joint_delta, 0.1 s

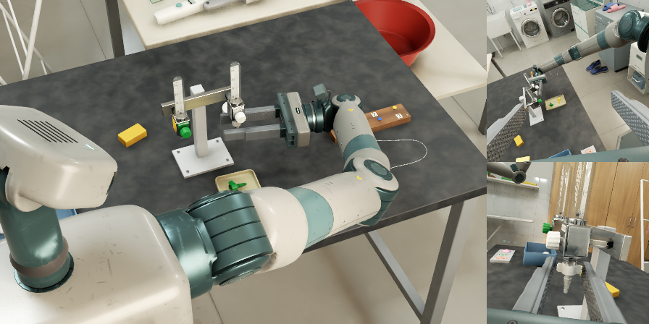R joints 28 54 -26 48 -29 95 -105, 586 -473 140, 28 96 1, 96 -28 0, 42. L joints 83 34 -33 106 -54 87 -24, 468 60 584, -21 -83 -52, -95 31 -11, 128. Torso joints 749. Camera -565 27 1329, 63 -29 -72, -43 -90 -1

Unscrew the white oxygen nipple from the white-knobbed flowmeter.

R571474466418460592491500 L500500501502501499501500
